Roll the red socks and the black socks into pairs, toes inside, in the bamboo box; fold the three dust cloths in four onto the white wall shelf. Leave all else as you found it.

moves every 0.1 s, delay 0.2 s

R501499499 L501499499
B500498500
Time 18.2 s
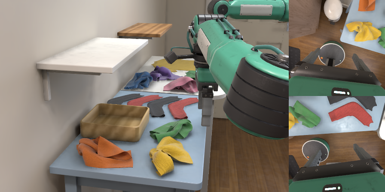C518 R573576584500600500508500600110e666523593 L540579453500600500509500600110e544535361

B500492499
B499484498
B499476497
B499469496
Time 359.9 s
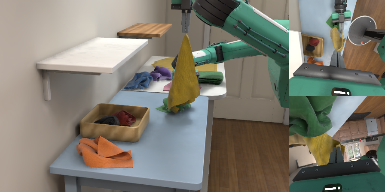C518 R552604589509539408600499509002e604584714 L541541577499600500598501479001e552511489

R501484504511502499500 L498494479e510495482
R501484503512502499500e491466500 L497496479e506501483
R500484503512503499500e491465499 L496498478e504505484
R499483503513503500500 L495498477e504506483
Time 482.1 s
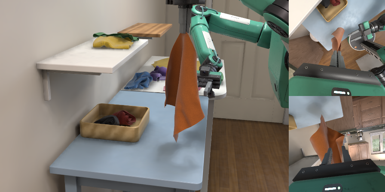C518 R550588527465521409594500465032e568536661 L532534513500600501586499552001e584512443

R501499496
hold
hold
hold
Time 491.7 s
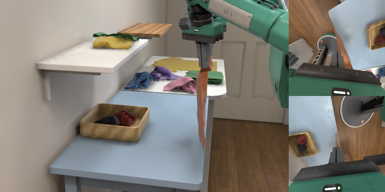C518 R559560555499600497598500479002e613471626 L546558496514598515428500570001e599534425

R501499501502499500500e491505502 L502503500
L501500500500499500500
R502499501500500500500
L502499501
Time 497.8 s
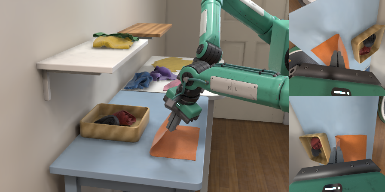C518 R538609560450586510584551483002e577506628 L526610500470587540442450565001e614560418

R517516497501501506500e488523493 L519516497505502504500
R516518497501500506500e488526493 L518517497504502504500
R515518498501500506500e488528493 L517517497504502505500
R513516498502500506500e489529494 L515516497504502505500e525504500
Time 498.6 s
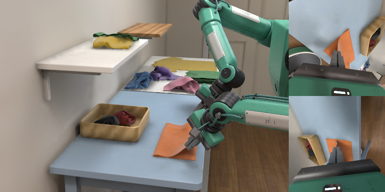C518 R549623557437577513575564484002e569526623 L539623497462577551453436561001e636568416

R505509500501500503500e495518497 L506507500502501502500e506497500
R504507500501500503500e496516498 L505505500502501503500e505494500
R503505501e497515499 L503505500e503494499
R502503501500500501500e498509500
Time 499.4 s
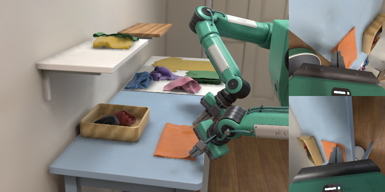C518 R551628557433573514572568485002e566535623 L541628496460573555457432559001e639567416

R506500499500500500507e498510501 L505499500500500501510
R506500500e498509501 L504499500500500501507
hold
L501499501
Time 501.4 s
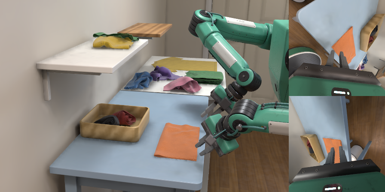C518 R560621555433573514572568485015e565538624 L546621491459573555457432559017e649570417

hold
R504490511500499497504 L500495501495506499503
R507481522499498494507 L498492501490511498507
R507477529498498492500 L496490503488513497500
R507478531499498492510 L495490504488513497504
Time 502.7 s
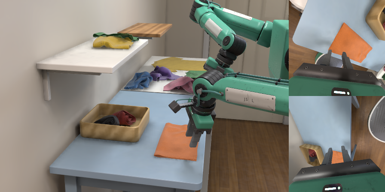C518 R564600590459591505591541490030e574528674 L537615495489595530491469595041e615559418

R500484545499497491500e532499553 L491502507490511498500
R499485546499497491500e534504551 L492504508490511498506
R498485549499498490500e537507549 L491506508490511498500
R497486550499498490505e538507544 L491507508490510499505
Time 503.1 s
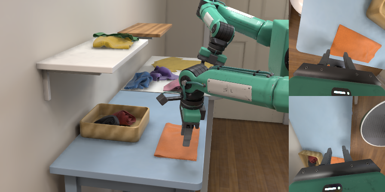C518 R564594609472596503596528494035e587528697 L533616498496598517506483598051e602555422

R496487551499497491500e539509540 L491508509490510499500
R497488549499497492500e537509534 L491509509490510498500e467490517
R498493532499498495500 L495506507494507499500
R500497512 L498501502
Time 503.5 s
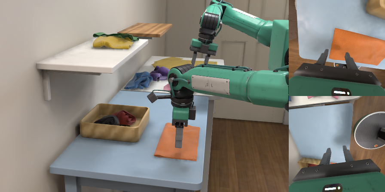C518 R562589629485599500599515497040e604532714 L529620501501600504520496598056e588552428

L501499499
hold
hold
hold
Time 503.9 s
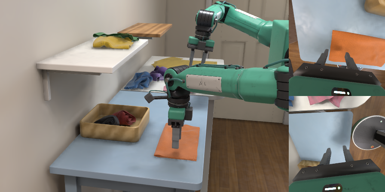C518 R562589630485599500599515497040e606532716 L529620501500600503521497598056e587551429

hold
R500500500 L500498500
hold
hold
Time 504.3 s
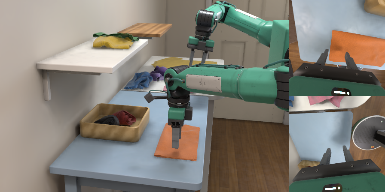C518 R561589630485599500599515497040e606532716 L529620501500600503521497598056e587551429

L501499501
hold
L501504500
L500511500
L500516499
L500517500
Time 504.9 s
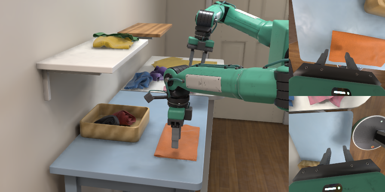C518 R561589630485599500599515497040e606532716 L528622501500600503521497598056e586552429

L501514500
L501512500
L501509500
L501508501
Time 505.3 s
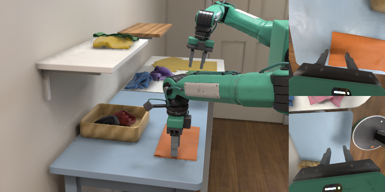C518 R561589630485599500599515497040e606532716 L528629501500600503521497598056e585553429

L501505501
hold
R501500501 L501502501500500500493
L501502502
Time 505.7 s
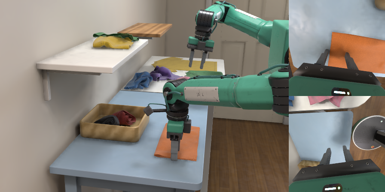C518 R561589630485599500599515497040e606532716 L528631501500600503521497598056e585554429

L502502504500500499490
L502502505
L502502504501500500494
L502502504
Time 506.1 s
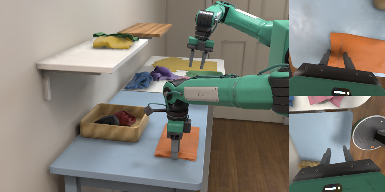C518 R561589630485599500599515497040e606533716 L528631502501600503521497598044e584554430

L502502504500500500494
L503502505
L502502504501500500494
L502502504
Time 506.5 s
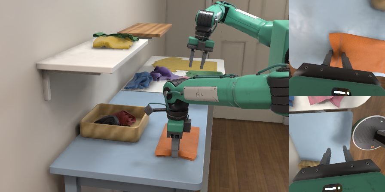C518 R561589630485599500599515497040e606533716 L528631504501600504521496598031e584554430

L502502503501500500494
L503502504
L503502504500500499493
L503502505
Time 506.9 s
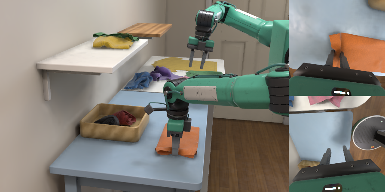C518 R561589630485599500599515497040e606533716 L529631505500600506521494598020e583554430

L502502504501500500496
L502502504501500500500
L503502504501500500495e497497502
L503502505
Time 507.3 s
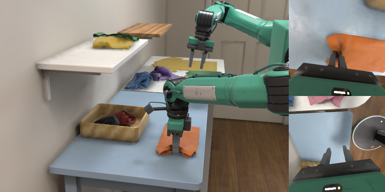C518 R561589630485599500599515497040e606533716 L529631506501600507521493598008e583554431

hold
hold
hold
hold
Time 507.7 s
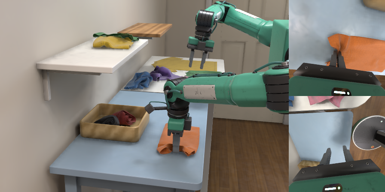C518 R561589630485599500599515497040e606532716 L529631508501600507521493598003e582553431

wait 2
L502494502499500500500
L503485503498500500500
L502478504498500500500
L502477505497500500500
L503477508496499501500
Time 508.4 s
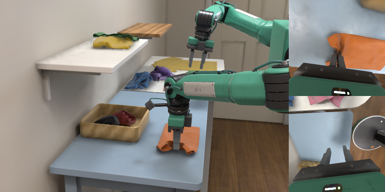C518 R561589630485599500599515497040e606532716 L530626509501600505521495598003e582552431

L504477511495499501500
L504477513494500501500
L504478516493500502500e482484515
L504480518493500502500
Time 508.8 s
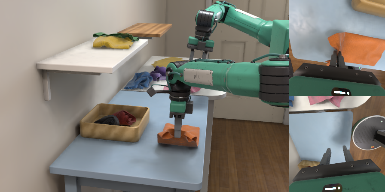C518 R561589630485599500599515497040e606532716 L531617513500600498520502598003e578548434

L505483518493500501500
L505486518493500501500
L504488517492500502500
L504490517492500502500
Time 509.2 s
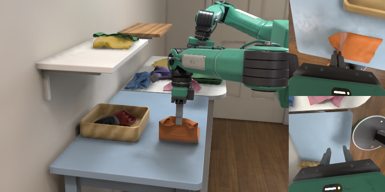C518 R561589630485599500599515497040e606532716 L532610520498599488520512597003e570542442

L505491518492500502500
L505493518492500502500
L505495517492500502500
L504497511495500501500
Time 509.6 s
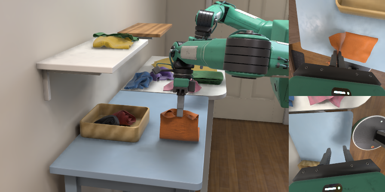C518 R561589630485599500599515497040e606532716 L534606528495597476520524595003e561537452

hold
hold
hold
hold
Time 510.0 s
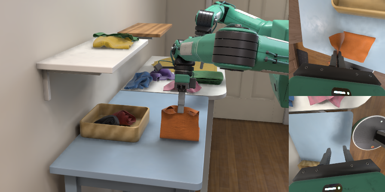C518 R561589630485599500599515497040e606532716 L535605530494596472520529594003e558536457

hold
L500500500
hold
L501500499
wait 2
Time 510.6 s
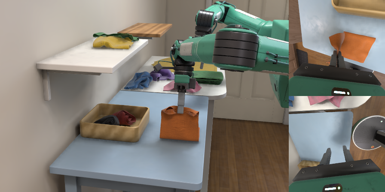C518 R561589630485599500599515497040e606532716 L534606530494596472520529594003e558536457

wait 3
L503501509495500501500
L505503518491500502500
L505505523490500503500e477491541
L505506521490500502500
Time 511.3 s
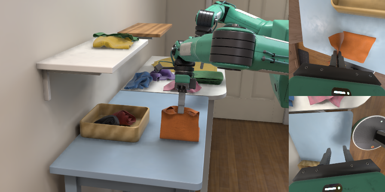C518 R561589630485599500599515497040e606532716 L535607534493594466519535592003e554535463

L506507519490500502500
L505508517490500502500
L505511517491500503500
L505513516491500502500
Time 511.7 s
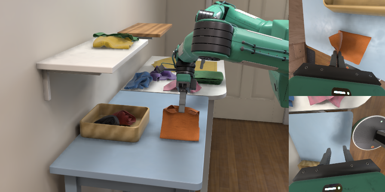C518 R561589630485599500599515497040e606532716 L537610542490587453518548586003e546533480

L504514516491501502500
L504516515491501502500e490501542
L504516512491500502500e494493545
L503515510491500502500e495498541
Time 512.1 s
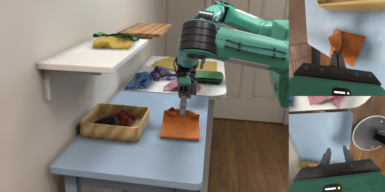C518 R561589630485599500599515497040e606532716 L538617549487580441517560578003e540535497

L502514508493500502500e495508529
L502514506495500502500e496511523
L502513504496500501500
L502512503496500501500
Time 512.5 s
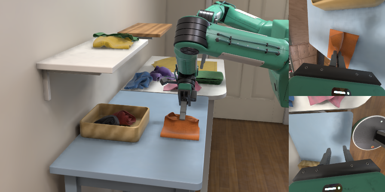C518 R561589631485599500599515497040e606532716 L539623553486573433515569571003e538536510

L501507501
L501502500
L501499499500500500500
hold
